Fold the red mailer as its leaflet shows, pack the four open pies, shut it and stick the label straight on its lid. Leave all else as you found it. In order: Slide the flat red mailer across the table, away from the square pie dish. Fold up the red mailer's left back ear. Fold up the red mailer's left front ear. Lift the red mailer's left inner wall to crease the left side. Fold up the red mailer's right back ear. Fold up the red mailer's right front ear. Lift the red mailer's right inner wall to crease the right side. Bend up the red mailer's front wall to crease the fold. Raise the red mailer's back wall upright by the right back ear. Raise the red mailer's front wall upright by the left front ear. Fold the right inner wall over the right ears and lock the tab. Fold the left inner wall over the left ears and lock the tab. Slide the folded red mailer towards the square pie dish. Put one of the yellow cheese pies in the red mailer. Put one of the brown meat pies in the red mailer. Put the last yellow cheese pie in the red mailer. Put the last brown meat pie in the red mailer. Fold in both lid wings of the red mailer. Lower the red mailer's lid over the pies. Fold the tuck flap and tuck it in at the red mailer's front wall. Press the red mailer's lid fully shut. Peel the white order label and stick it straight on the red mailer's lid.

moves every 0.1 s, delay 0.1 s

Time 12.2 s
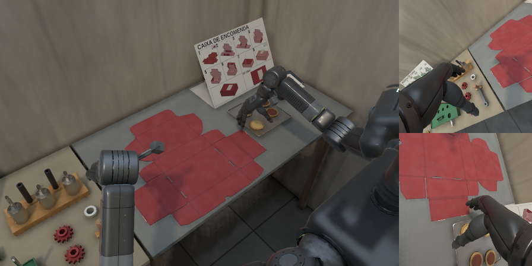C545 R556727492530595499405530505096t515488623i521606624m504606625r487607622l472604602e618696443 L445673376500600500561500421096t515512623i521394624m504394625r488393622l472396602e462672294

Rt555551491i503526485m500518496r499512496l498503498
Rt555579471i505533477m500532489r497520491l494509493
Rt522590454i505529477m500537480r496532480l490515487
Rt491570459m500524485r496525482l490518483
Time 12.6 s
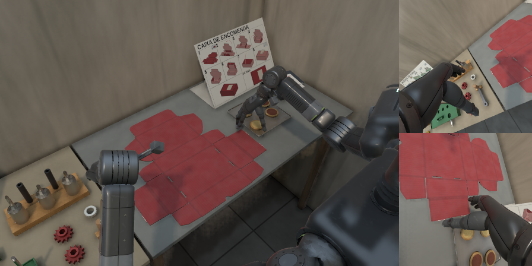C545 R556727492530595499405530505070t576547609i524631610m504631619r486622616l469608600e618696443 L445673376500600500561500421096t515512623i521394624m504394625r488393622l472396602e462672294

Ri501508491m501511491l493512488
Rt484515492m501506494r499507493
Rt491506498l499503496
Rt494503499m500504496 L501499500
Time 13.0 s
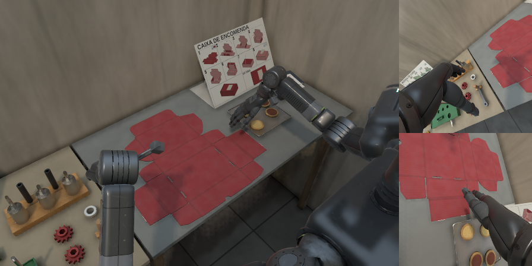C545 R556727492530595499405530505031t560601576i526643598m505651605r483644599l460622586e618696443 L445673376500600500561500421096t515512623i521394624m504394625r488393622l472396602e462672294

L499501502499502500500
Rt499501499 L495506507498505500500e500506510
L490513514497509500500e501511518
L486522520495512500500e502516526
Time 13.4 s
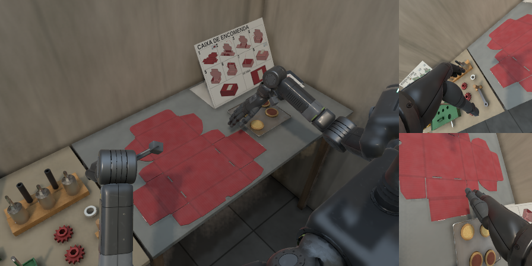C545 R557727491530595499405530505030t556603575i526643597m505653602r483645598l460623585e618696443 L443675378500600498558499418096t515512623i521394624m504394625r488393622l472396602e462674297

L485530524493516499500e504519532
L485538528492519499500e506522538
L488545531492522499500e509523541
L493553532491525499500e513524542
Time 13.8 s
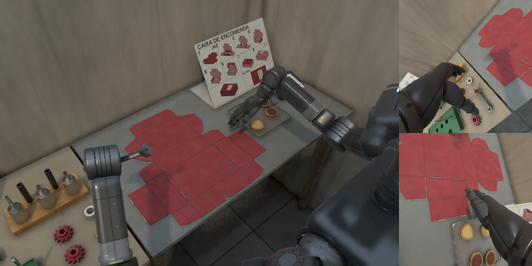C545 R556727492530595499405530505030t556604575i526643597m505653602r483645598l460623585e618696443 L437688387500599489538490408096t515512623i521394624m504394625r488393622l472396602e464682311

L500558531491526499500e516523542
L507559530491526498500e518521540
L513557527492525498500e519519537
L515549522494523498500e518515531
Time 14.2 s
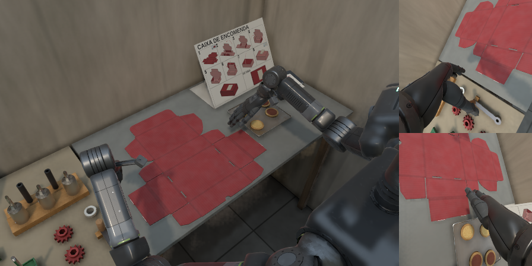C545 R556727492530595499405530505030t556604575i526643597m505653602r483645598l460623585e619696443 L437711399498597477504477403096t515512623i521394624m504394625r488393622l472396602e471690327

L516541516495519498500e516512525
L513530511497514498500e512509518
L509518506498509499500e508505511
L505507502
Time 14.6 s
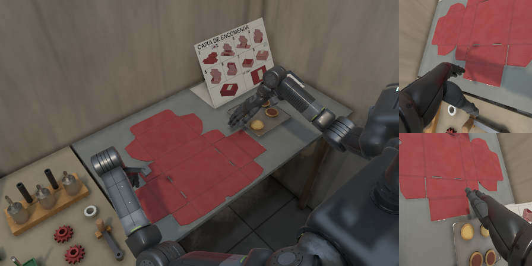C545 R557727492530595499405530505030t556604575i526643597m505653602r483645598l460623585e619696443 L442727406494596471480471406096t515512623i521394624m504394625r488393622l472396602e476694335

hold
hold
hold
hold
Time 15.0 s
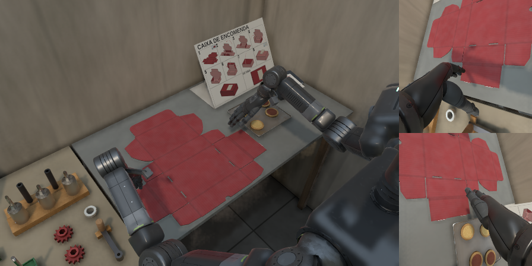C545 R557727492530595499405530505030t556604575i526643597m505653602r483645598l460623585e619696443 L443728406494596471479471407096t515512623i521394624m504394625r488393622l472396602e476694335

hold
L500498499
L501497498
hold
L501498499
hold
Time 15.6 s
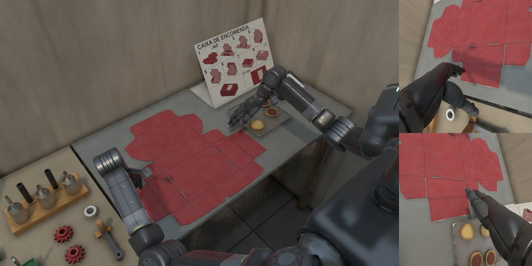C545 R557727492530595499405530505030t556604575i526643597m505653602r483645598l460623585e619696443 L443727406494596471479471407096t515512623i521394624m504394625r488393622l472396602e476694334

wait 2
Lt517491502i501493497m500497500
Lt548461497i502480490m500484497r499493498l499498499
Lt560431479i504471482m500471491r498479491l496494496
Lt539411459i505469475m500462481r496474486l492488490
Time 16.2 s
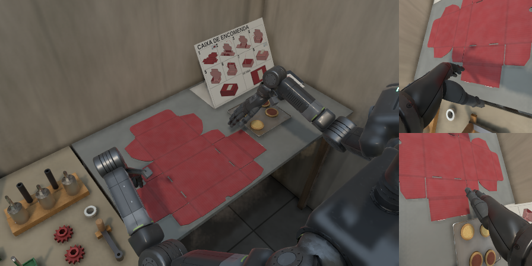C545 R557727492530595499405530505030t556604575i526643597m505653602r483645598l460623585e619696443 L443727406494596471479471407087t560480621i523378616m504378623r487385619l471394601e476694335

Lt500419455m500469481r496472481l490486487
Lt482448468m500484488l492487487
Lt481475485m500493493r499490491l495491490
Lt489491494r499496495
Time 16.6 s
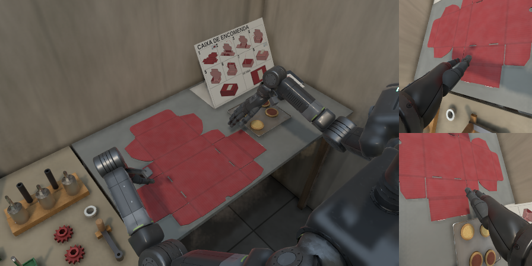C545 R557727492530595499405530505030t556604575i526643597m505653602r483645598l460623585e619696443 L443727406494596471479471407031t562400576i526360601m504349605r483358601l462381590e476694335

R500502500 L501502499t494495497
R498515502500500501500 L499515502t496498499l499497496
R496529504 L497529506r500499499
R495536505 L497536507t499500501
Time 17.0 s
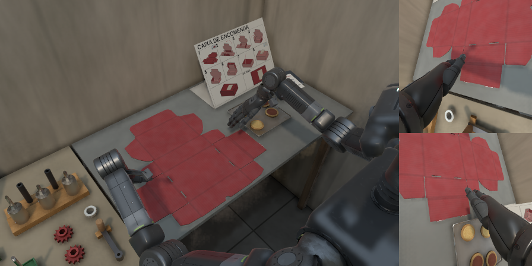C545 R556733493529596498404529505030t556604575i526643597m505653602r483645598l460623585e618697442 L442733407494596471478471407028t555396574i526360601m504347602r482355598l461380589e477695336

R496534505 L497534506501500501500
R499527502 L498527502
R502520500 L500520498
R502510499 L501510497t501500500
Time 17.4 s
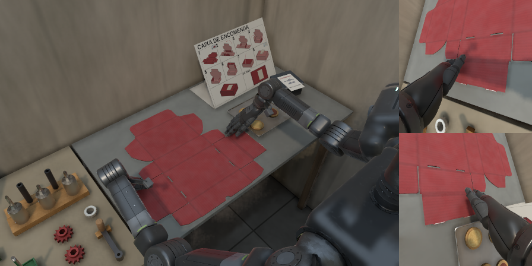C545 R555745494529596498404529505030t556604575i526643597m505654601r483645598l460623585e616699441 L441744409493596472479471407028t556396574i526360601m504346601r482355597l461380589e479697337

Lm501501501
R501502499 Li501497496
Rm500498503 L500502499i501497496m501502503
Rm500497504 Lt499500500i501497495m501503503
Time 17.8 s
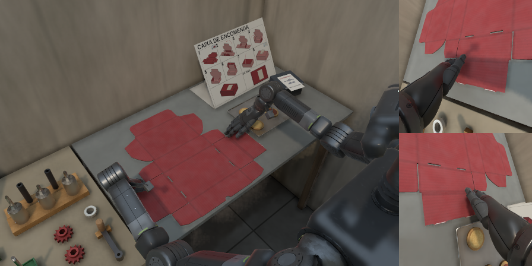C545 R555745494527596499404527505031t556604575i526643597m504656599r483645598l460623585e617699440 L441745408493596474479473406030t556396574i527359600m504345600r482355597l461380589e480697336

R501500496 L504501498i501497495m501503504
R502499491m500496505 L509499497i500497495m501504504
R504498488 L512499494i500497494m501504505
R506499488m501496505 L512499491i500499497
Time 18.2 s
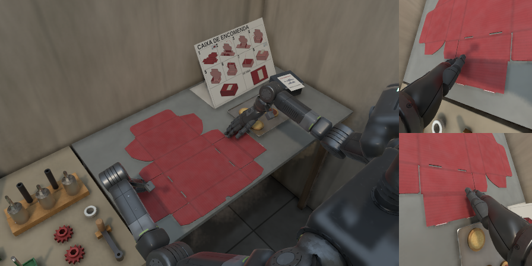C545 R555745492527596499404527505030t556604575i526643597m502655601r483645598l460623585e618701439 L443745408493596474479473406029t555396574i527358599m503346601r482355597l461380588e480699334

R510499486 L513500486i500498497m503504504
R514500481m503497503 L517500480i500500499
R519500474m504497503 L521501472i500500499m504503503
R523501469499499499500 L525501466m504503504
